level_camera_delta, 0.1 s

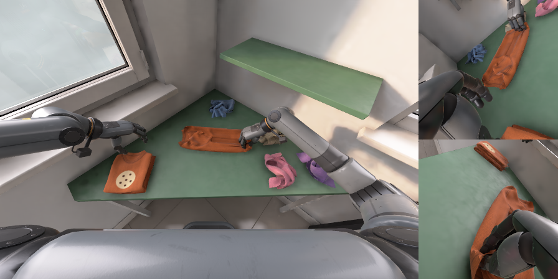R 189 591 385, 0 100 -1, -100 0 5, 0, tips 16 40 124, 24 56 124, 6 55 126, -13 50 121. L -288 448 295, 1 100 0, -70 1 -72, 62, tips 17 -7 123, 27 -86 125, 6 -86 125, -16 -86 121. Base. Head 0 54. Camera 1401, 0 81 58, 100 0 0

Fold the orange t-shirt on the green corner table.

R502500500500500500532t501479500i501516501m500521500r498520500 L500500500t500500500i500500500m500500500r500500500 B500500500
